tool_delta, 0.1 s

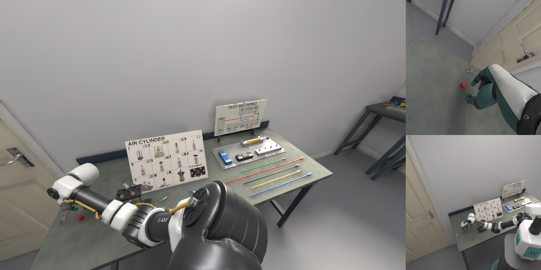R -547 615 308, 1 100 4, -99 1 -16, 13, tips 15 27 124, 15 67 125, 7 43 73, -10 40 65, -21 39 59. Base. Head -74 35. Camera 1564, 0 57 82, 100 0 0

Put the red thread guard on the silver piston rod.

R502528520499503515506t500495500i500503500m499500502r500500501l499500501 B500500500 E500500
